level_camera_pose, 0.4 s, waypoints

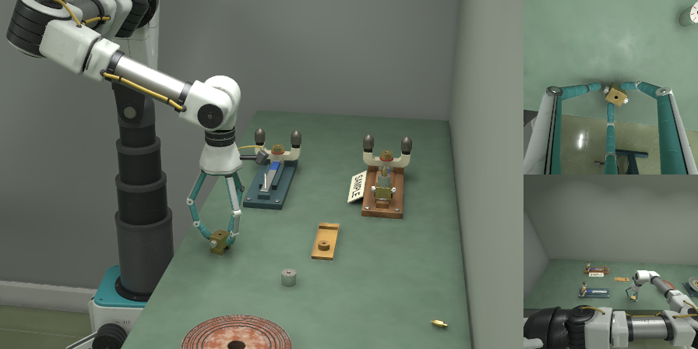R -83 761 1445, 0 100 0, -52 0 -85, 45, tips 0 -29 200, 25 14 199, -25 14 199. Base. Camera 795, 0 40 92, 100 1 0
R479690611500600500448500415045t500500500i500500500m500500500 B500500500

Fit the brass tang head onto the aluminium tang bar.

R479690611500600500448500415032t500508500i494497500m506497500
